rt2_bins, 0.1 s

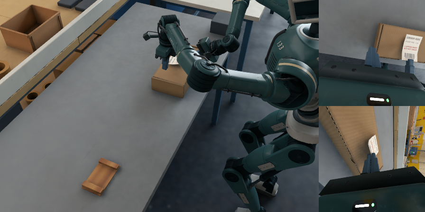R 491 13 122, 81 7 -58, 57 5 82, 0. L 528 198 184, 8 0 -100, 2 -100 0, 0. Base. Camera 41 1148 1046, 33 -61 -72, -88 -47 -1

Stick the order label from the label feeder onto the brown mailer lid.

0 127 128 123 128 128 128 255 128 128 128 128 128 128 255 128 128 128
